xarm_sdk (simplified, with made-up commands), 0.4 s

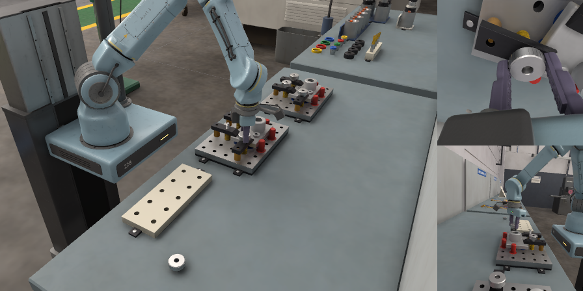R 482 144 92, 0 1 -100, -58 81 0, 35. Base. Camera 871 -672 667, -42 72 -56, 86 51 0
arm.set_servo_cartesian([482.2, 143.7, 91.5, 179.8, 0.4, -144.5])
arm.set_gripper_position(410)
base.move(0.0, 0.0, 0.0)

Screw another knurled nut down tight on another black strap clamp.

arm.set_servo_cartesian([470.3, 139.9, 90.5, 179.6, 0.3, -187.3])
arm.set_gripper_position(0)
